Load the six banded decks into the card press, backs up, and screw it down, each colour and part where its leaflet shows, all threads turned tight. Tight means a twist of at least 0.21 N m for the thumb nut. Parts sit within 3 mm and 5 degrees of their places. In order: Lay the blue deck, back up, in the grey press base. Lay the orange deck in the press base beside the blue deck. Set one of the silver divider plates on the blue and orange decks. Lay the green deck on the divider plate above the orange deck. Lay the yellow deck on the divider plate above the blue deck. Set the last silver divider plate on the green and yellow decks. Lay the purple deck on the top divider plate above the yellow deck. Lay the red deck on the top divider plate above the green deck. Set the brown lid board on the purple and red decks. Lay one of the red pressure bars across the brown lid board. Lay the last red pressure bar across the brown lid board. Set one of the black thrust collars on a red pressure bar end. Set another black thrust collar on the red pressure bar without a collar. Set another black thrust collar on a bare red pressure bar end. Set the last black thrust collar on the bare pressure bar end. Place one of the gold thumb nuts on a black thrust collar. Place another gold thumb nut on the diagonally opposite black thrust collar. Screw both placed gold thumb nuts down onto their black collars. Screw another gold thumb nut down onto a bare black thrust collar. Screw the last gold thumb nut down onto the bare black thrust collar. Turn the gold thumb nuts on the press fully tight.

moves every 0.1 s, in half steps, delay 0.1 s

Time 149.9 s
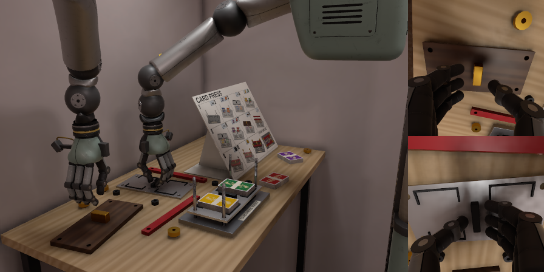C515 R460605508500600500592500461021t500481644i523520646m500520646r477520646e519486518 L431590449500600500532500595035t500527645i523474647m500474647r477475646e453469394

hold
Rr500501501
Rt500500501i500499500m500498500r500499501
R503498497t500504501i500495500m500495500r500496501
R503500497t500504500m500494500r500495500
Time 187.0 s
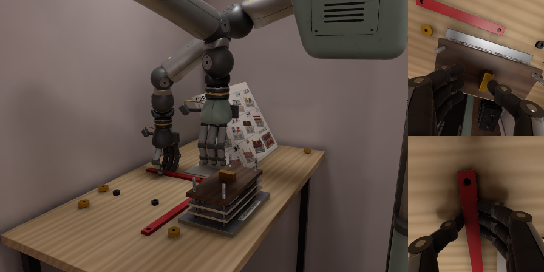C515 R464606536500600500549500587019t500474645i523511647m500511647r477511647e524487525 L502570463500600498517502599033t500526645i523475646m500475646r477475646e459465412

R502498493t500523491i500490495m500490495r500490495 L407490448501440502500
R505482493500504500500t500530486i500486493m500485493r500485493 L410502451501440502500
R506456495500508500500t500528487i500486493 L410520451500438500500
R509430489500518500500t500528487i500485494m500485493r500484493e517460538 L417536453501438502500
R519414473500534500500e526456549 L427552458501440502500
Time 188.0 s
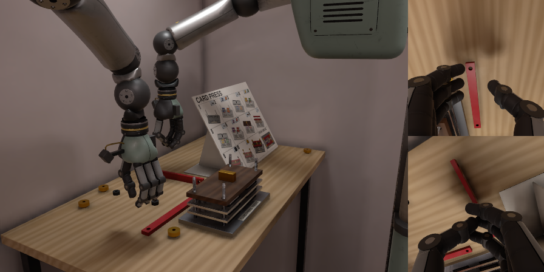C515 R470578524499600500581501558000t500491641i523499643m500506646r477499643e534470542 L459590439501600499419501558034t500527645i523475646m500475646r477475646e452477377

hold
Rt500503501
hold
Rt500504500
R502500499500498500500t500499500i500507500m500506500r500506500
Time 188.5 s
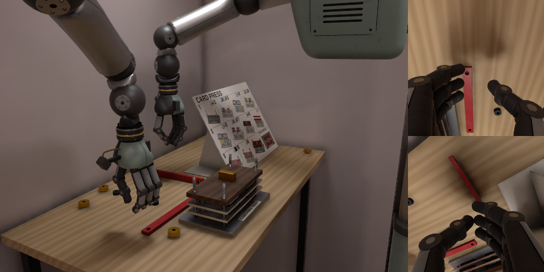C515 R471577523500600500582500557000t500488645i523504646m500505647r477504646e533470542 L459590439500600500418500558034t500527645i523475646m500475646r477475646e452477377

R497512503500490500500t500496500i500510500m500509500r500510500
R492522509500482500500t500492500i500513500m500512500r500513500
R491526511500480500500t500489500i500513500m500513500r500513500
R492528509501480502500t500488500i500513500m500513500r500513500
R492528507501480502500t500490500
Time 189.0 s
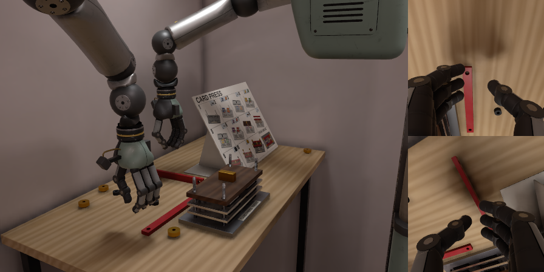C515 R468583526500600500573500568022t500480645i523519646m500519647r477519646e531473539 L459590439500600500418500558034t500527645i523475646m500475646r477475646e452477377

R492526509500480500500
R492528509500478500500
R492528507500478503500
R495530507501478502500
R495530507500480500500
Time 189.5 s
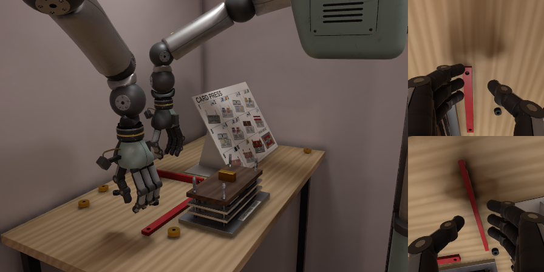C515 R466592528500600500557500582033t500473645i523525646m500525647r477525646e527477534 L459590439500600500418500558034t500527645i523475646m500475646r477475646e452477377

R495528507500484500500
R497528503501488502500
R500530503501492502500
R498528501498494501500
R501526502500496500500
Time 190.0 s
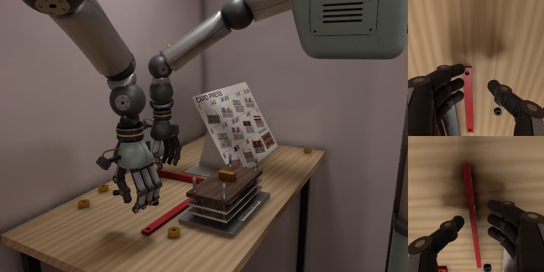C515 R464599529500600500548500588033t500473645i523525646m500525647r477525646e525483529 L459590439500600500418500558034t500527645i523475646m500475646r477475646e452477377

R503522500
R503512500
R505506503
R507500508
R509498511
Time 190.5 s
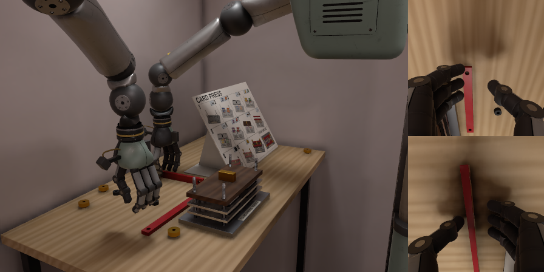C515 R465604530500600500547500588033t500473645i523525646m500525647r477525646e525486527 L459590439500600500418500558034t500527645i523475646m500475646r477475646e452477377

R509498511
R510498512
R509496511
R507490508
R503478500
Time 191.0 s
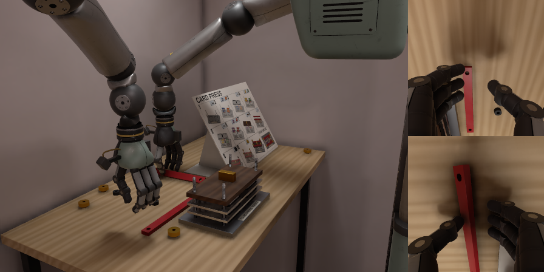C515 R466604533500600500547500588034t500473645i523525646m500525647r477525646e526485530 L459590439500600500418500558034t500527645i523475646m500475646r477475646e452477377

R499468493
R498466489
R498472489
R501484492
hold
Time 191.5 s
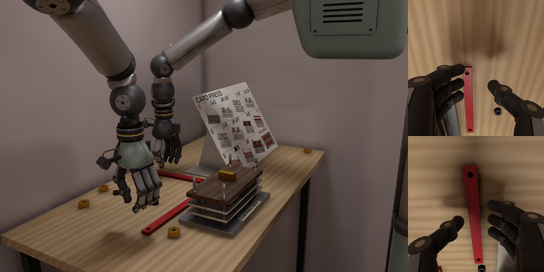C515 R465597531500600500547500588034t500473645i523525646m500525647r477525646e526480532 L459590439500600500418500558034t500527645i523475646m500475646r477475646e452477377

hold
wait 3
R503500500
hold
hold
hold
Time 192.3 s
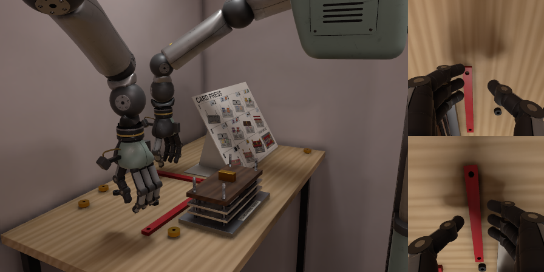C515 R465597531500600500547500588034t500473645i523525646m500525647r477525646e526480532 L459590439500600500418500558034t500527645i523475646m500475646r477475646e452477377

R499514498
R494530500
R494538500
R497536500
R501526502
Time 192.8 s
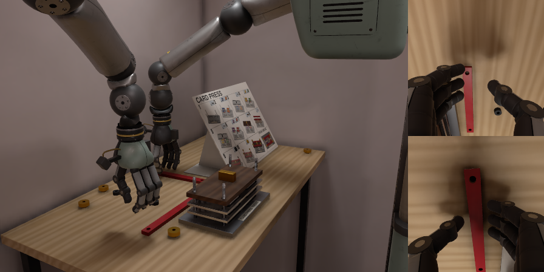C515 R464605532500600500547500588034t500473645i523525646m500525647r477525646e524487526 L459590439500600500418500558034t500527645i523475646m500475646r477475646e452477377

R503514500
R504506499
hold
hold
Rt500502500i500499500m500499500r500499500
R506502498t500505500i500496500m500495500r500496500
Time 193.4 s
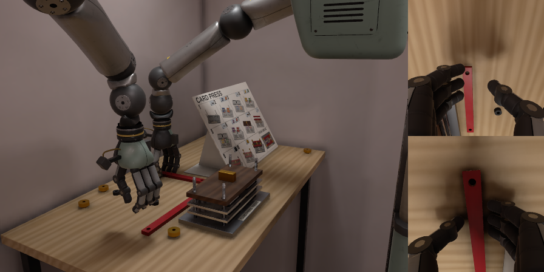C515 R464607532500600500547500588034t500473645i523525646m500525646r477525646e524488524 L459590439500600500418500558034t500527645i523475646m500475646r477475646e452477377

hold
R504502499i500496500r500496500
Rt500505500i500496500m500495500r500496500
R505502503500500500500t500505500i500496500m500496500r500496500
Rt500505500i500496500m500495500r500496500
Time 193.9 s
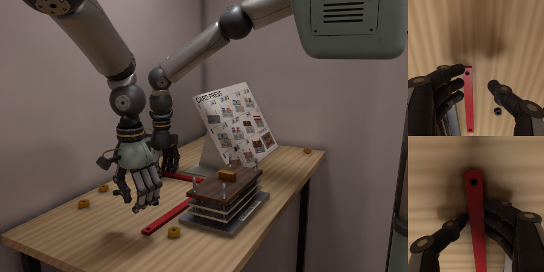C515 R463606532500600500547500588022t500478645i523519646m500518646r477519646e524488525 L459590439500600500418500558034t500527645i523475646m500475646r477475646e452477377

R506502500t500505500i500496500m500495500r500496500
Rt500505500i500496500m500495500r500496500
Rt500501500i500495500m500501500r500499500
Rt500505498i500498499m500498499r500499499
Rt500515494i500494497m500493497r500494497
R506502500t500523490i500490496m500488496r500489496
R507498502t500524489i500489496m500488496r500489496
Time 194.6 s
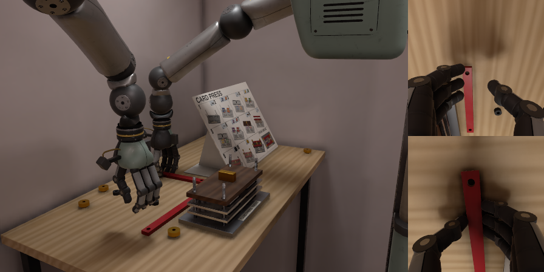C515 R463607531499600500547501588017t500481644i523516646m500516646r477516646e524488525 L459590439500600500418500558034t500527645i523475646m500475646r477475646e452477377

R507492502i500489496r500489496
R506486500i500488496m500488496
R503480497
R503478497r500488496
R503480497
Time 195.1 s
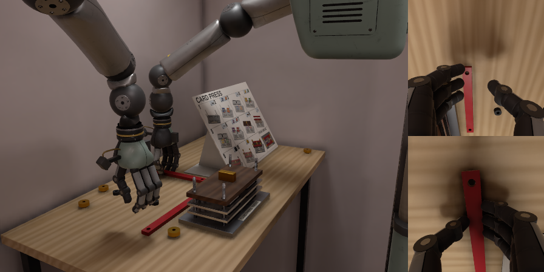C515 R464604532500600500547500588016t500482644i523516646m500516646r477516646e524485527 L459590439500600500418500558034t500527645i523475646m500475646r477475646e452477377

R503482500
hold
hold
R504498499
hold
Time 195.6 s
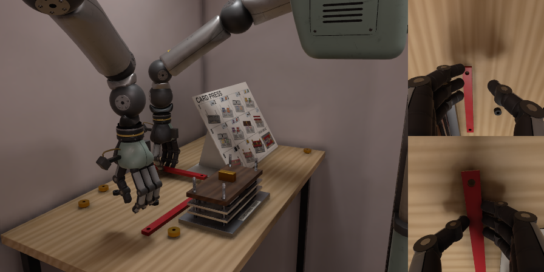C515 R464602532500600500547500588016t500482644i523516646m500516646r477516646e525484528 L459590439500600500418500558034t500527645i523475646m500475646r477475646e452477377

hold
R504494499
R504488499
R503466497500504500500
R505444493500512500500
R513430484500524500500
R520430475499532498500
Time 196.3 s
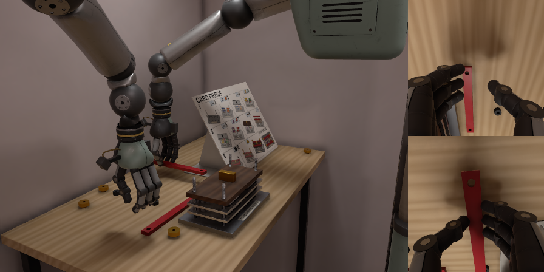C515 R465591530499600500556500583016t500482644i523516646m500516646r477516646e527477534 L459590439500600500418500558034t500527645i523475646m500475646r477475646e452477377

R522434468499536498500
R524436464499538498500
R526438462502538499500
R527440461502536499500
R529442457499536498500
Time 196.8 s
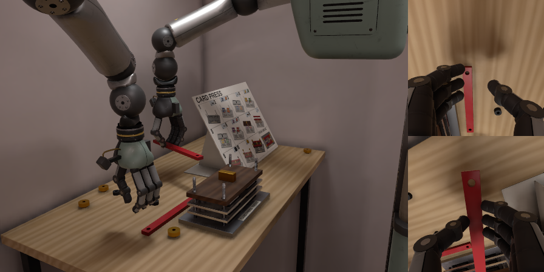C515 R470576521499600501579500561016t500482644i523516646m500516646r477516646e533468542 L459590439500600500418500558034t500527645i523475646m500475646r477475646e452477377

R533448456499538498500
R539454453500538500500e509484511
R545462451500536500500e507470508
R549472450499536498500e504470505
R552482447499538498500e501476502
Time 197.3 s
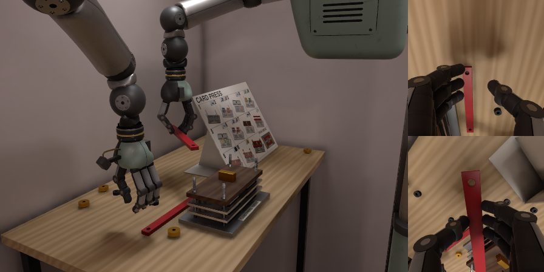C515 R480563509499600501595501530016t500482644i523516646m500516646r477516646e537462546 L459590439500600500418500558034t500527645i523475646m500475646r477475646e452477377

R555494450499538498500e503490503
R558500450499538498500
R560508453499538498500e503510503
R560512456500538500500e497500500
R563516459500536500500e496506498
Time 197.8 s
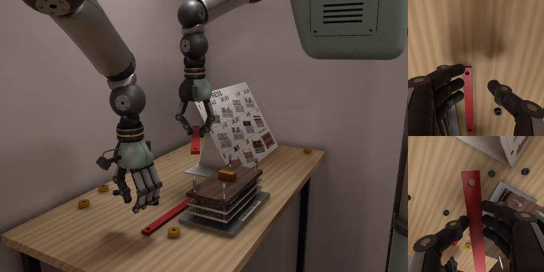C515 R497564494500600500600500490016t500482644i523516646m500516646r477516646e538461546 L459590439500600500418500558034t500527645i523475646m500475646r477475646e452477377

R564520461499536498500e499518498
R564524464499538498500
R562524465500538500500
R553520470500532500500
R543518476499526498500
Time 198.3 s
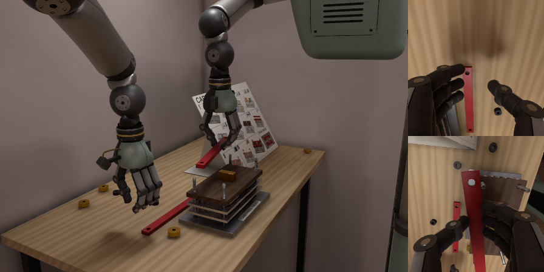C515 R512570485500600500592500460016t500482644i523516646m500516646r477516646e537468546 L459590439500600500418500558034t500527645i523475646m500475646r477475646e452477377

R528510486499516498500
hold
hold
R502498499
R499500498
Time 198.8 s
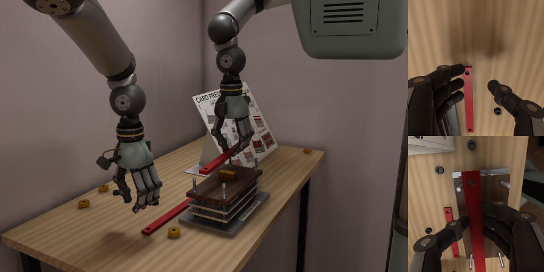C515 R517572483501600500587499451016t500482644i523516646m500516646r477516646e537470546 L459590439500600500418500558034t500527645i523475646m500475646r477475646e452477377

R482504500498500504500
R466510500497502505500
R470516499497502503500
R483518499
R496516498498500501500
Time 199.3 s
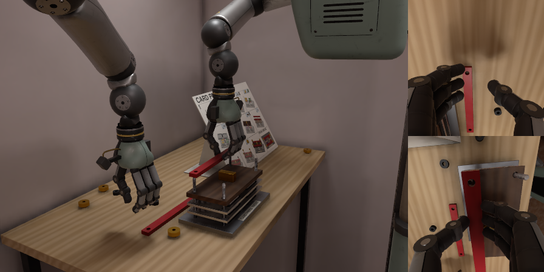C515 R510576483499600498587500450016t500482644i523516646m500516646r477516646e537472545 L459590439500600500418500558034t500527645i523475646m500475646r477475646e452477377

R502512499
hold
hold
R502498499
Rt500521491m500487495r500487495
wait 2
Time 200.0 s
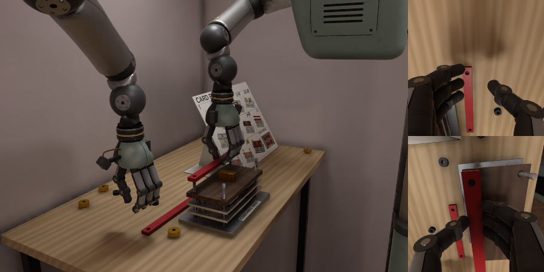C515 R510577483498600498587500450016t500482644i523516646m500516646r477516646e537474545 L459590439500600500418500558034t500527645i523475646m500475646r477475646e452477377

R503520500 L497522497500494500500
R503540500 L495546494500488500500
R502538499 L495558494500488500500
R500524497 L495558497501490502500
R502510499 L497548497
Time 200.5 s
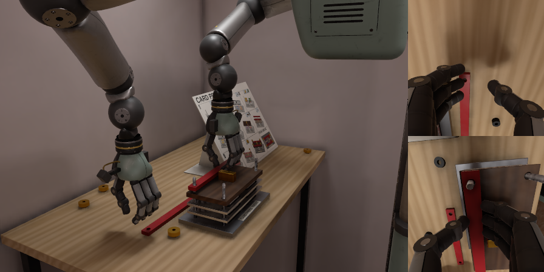C515 R510585483499600498587500450016t500482644i523515646m500515646r477516646e537479544 L458600438500600500414501551034t500527645i523475646m500475646r477475646e453485379

R503500500 L500532497
L502514499
Lr500500501
Lr500499502
hold
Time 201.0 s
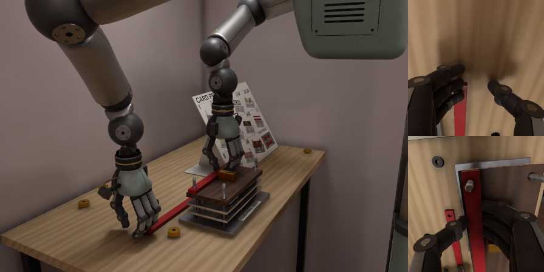C515 R510585483498600498587500451016t500482644i523515646m500515646r477516646e537479544 L457605438500600500414500550034t500527645i523475646m500475646r477476645e454487379

L497504500
L485504507r500499502
L472502516r500499502
L466502519r500501502
L467502517r500504501
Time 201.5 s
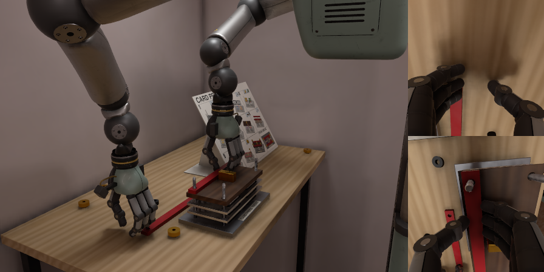C515 R510585483498600498587500450016t500482644i523515646m500515646r477516646e537479544 L453605440501600500414501551034t500527645i523475646m500475646r477471647e454487382

L479502510500498503500
Lr500507500
Lr500507500
Lr500507500
R502500499t500517493i500491497m500491496r500491496 L502500499r500507499
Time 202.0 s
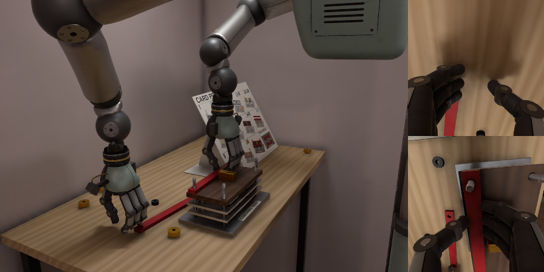C515 R510585483499600498587500450016t500482644i523515646m500515646r477516646e537479544 L450605442501600500413501550034t500527645i523475646m500475646r477473648e454487383

R502502499t500506498i500497499m500497499r500497499 L504482502500502503500
Rt500499500i500501500m500501500r500501500 L513464510500504503500r500502499
L533464527500506503500r500498499
Rt500499500i500501500m500501500r500501500 L555476542498510501500r500496500
R502500499i500501500m500501500r500501500 L564484550498512501500
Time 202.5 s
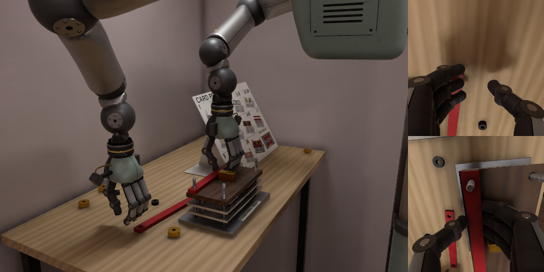C515 R510585483499600498587500450019t500479645i523516646m500517646r477517646e537479544 L455599447499600500415499553034t500527645i523475646m500475646r477478646e454484387

Rt500498500i500504500m500504500r500503500 L560488548498510501500
R502498499t500495500i500508501m500508500r500506500 L550494539500508500500
R503492500t500493500i500509501m500509500 L535496525500506500500
R503470503t500496500i500509501m500506500e501474507 L520496511
R502448514t500499500i500503500m500502500r500502500 L507498502
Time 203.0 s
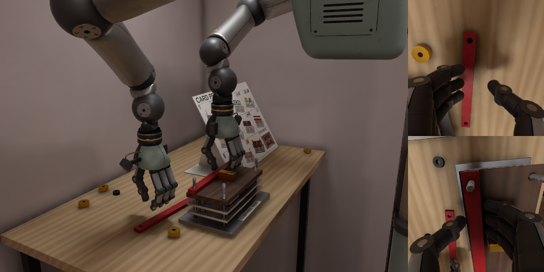C515 R510583484498600498587500450033t500474645i523525647m500525646r477523646e537476544 L468597458499600500420499560034t500527645i523475646m500475646r477475647e456485396

R502438543502500499500i500499500m500499500
R502440570i500498500
R499446585502500499500
R501452587
R501464568502500499500
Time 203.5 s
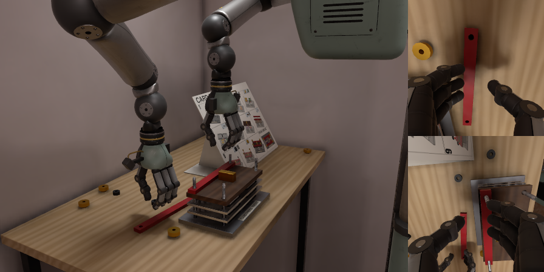C515 R510569500499600499587500450032t500474645i523524647m500524646r477524646e551464555 L468597458499600500420499560034t500527645i523475646m500475646r477475647e456485396

R501474547
R500486524
R500496506
hold
hold
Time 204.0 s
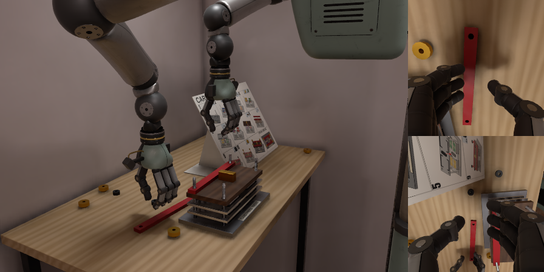C515 R509564509499600499587500450032t500474645i523524647m500524646r477524646e556462558 L468597458499600500420499560034t500527645i523475646m500475646r477475647e456485396

hold
hold
hold
R500498497
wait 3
Rt500498501i500504501m500502501r500505501
Rt500486504i500517503m500514504r500519504
Rt500472505i500553498m500532504r500548500
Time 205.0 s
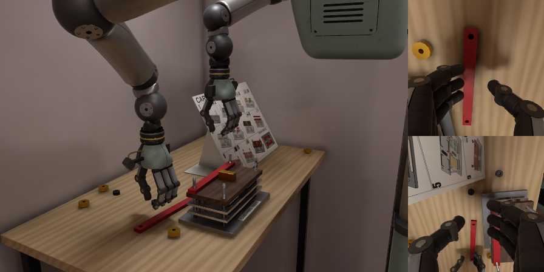C515 R509564509499600499587500450033t500473645i523526647m500525647r477526647e555462557 L468597458499600500420499560034t500527645i523475646m500475646r477475647e456485396

Rt500458501i500565488m500543500r500561491
Rt500462497i500554484m500537496r500555484
Ri500530486r500537482
Rt500484495i500514491m500510497
Rt500491497i500510493r500509492
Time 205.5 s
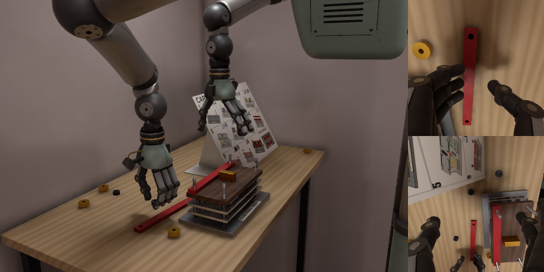C515 R509564509499600499587500450123t500430647i523595635m500571647r477596635e555462557 L468597458499600500420499560034t500527645i523475646m500475646r477475647e456485396

Rt500495499r500504496
Ri500504496r500504496
Ri500504496r500502498 L509508495
L518520490500498500500
Rt500501500 L518532490
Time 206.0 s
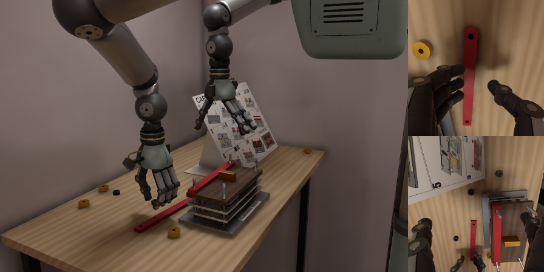C515 R509564509499600499587500450126t500424645i523599632m500574646r477598633e555462557 L469600457499600500420500559034t500527645i523475646m500475646r477475647e457487396

Rr500502498 L509540495502500499500e509520508
L503536497
L500524497
L502512499
L502504499
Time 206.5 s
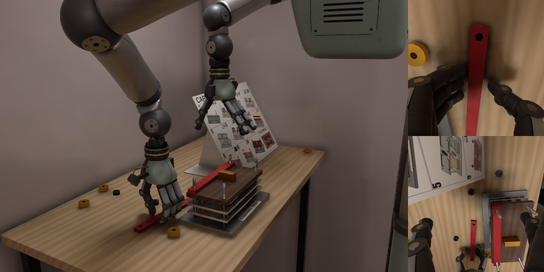C515 R509564509499600499587500450126t500425645i523599632m500574646r477596635e555462557 L470607456500600500420500559034t500527645i523475646m500475646r477475646e458491397

hold
hold
hold
L503500500t500496500i500503500m500503500r500504500
Lt500495500i500504500m500504500
L502500499r500504500
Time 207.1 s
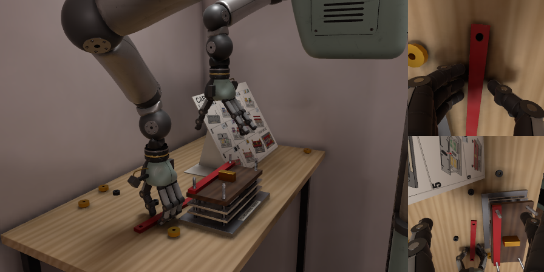C515 R509564509499600499587500450126t500425645i523599632m500574646r477596635e555462557 L470607456500600500420500559029t500524645i523478646m500477646r477477646e459491397

Lt500495500i500504500m500504500r500504500
Lt500495500i500504500m500504500r500504500
Li500504500m500504500r500504500
Lt500495500i500504500m500504500r500504500
Lt500495500i500504500m500504500r500504500
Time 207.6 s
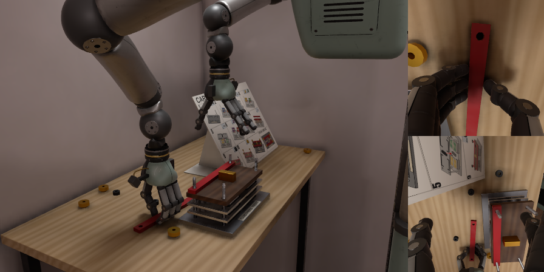C515 R509564509499600499587500450126t500425645i523599632m500574646r477596635e555462557 L470607456500600500420499559020t500520645i523482646m500482646r477482646e459491397

Lt500500499i500499500m500504500r500504500
L502502496t500495498i500502499m500502499r500501499
Lt500487495i500506498m500505498r500505498
L500498497t500478490i500511496m500509496r500509496
L502496496t500477489i500511496m500511496r500511496
L500490497t500478490i500512496
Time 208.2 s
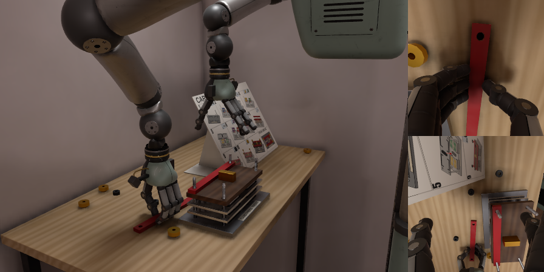C515 R509564509499600499587500450126t500425645i523599632m500574646r477596635e555462557 L471607456500600500420500559016t500517644i523483646m500483646r477483646e458491397

L502482499
L504462499500498500500t500479491
L508440501
L517420504500496500500
L528410508500494500500
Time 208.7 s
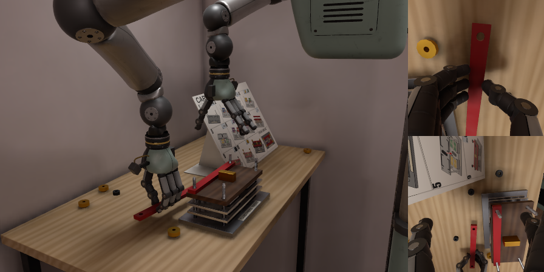C515 R509564509499600499587500450126t500425645i523599632m500574646r477596635e555462557 L473592457500600500418499557016t500517644i523483646m500483646r477483646e456485395

L535406513500494500500
L540406513500494500500e494440524
L552412511499494498500e499426538
L563420509499494498500e505424546
L578450499500494500500e511452543
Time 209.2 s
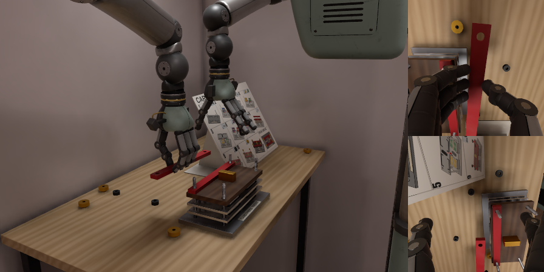C515 R509564509500600499587500450126t500425645i523599632m500574646r477596635e555462557 L487569461499600500415499552016t500517644i523483646m500483646r477483646e455468401

L592478490500494500500e517466551
L593504476500494500500e519490547
L585516467500494500500e515516532
L568520465e509524519
Re496496498 L546516471500498497500
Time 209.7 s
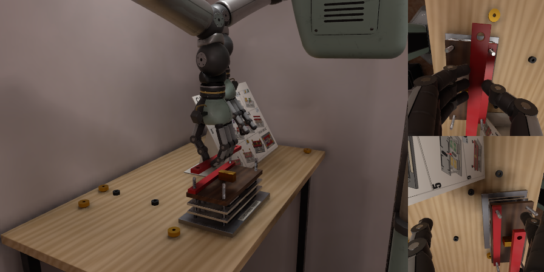C515 R509564509499600499587500450126t500425645i523599632m500574646r477596635e555462557 L507571455499600500412499548016t500517644i523483646m500483646r477483646e459466412

L525508483
hold
hold
hold
hold
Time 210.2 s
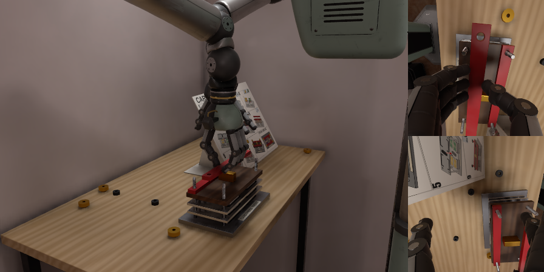C515 R509564509499600499587500450126t500425645i523599632m500574646r477596635e555461557 L511572453500600500412500548016t500517644i523483646m500483646r477483646e459468413

hold
L517500504
L532504509503498500500
L537510513504498499500
L536514511
L524516506502500499500
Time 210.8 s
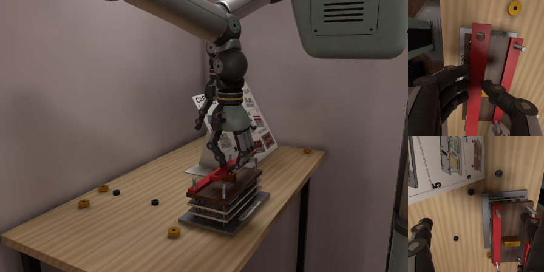C515 R509564509499600499587500450126t500425645i523599632m500574646r477596635e555461557 L517574456501600502412500547016t500517644i523483646m500483646r477483646e463471418

L511516501
L503514497
L500510497
L500504497
hold
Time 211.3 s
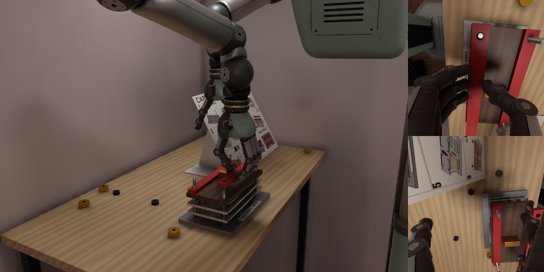C515 R509564509499600499587500450126t500425645i523599632m500574646r477596635e555461557 L519578457501600502412500547016t500517644i523483646m500483646r477483646e463474419

hold
hold
L500520497
L500540497
L500538497
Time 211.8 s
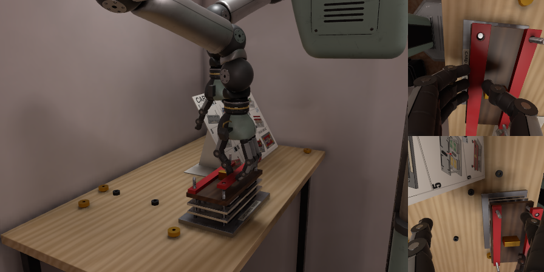C515 R509564509499600499587500450126t500425645i523599632m500574646r477596635e555461557 L519583457501600502412500547016t500517644i523483646m500483646r477483646e464477419

L500524497
L502510499
hold
hold
R500474497502514499500t500503500i500503497m500496500r500507494 L500502497t500490496i500506498m500506498r500506498
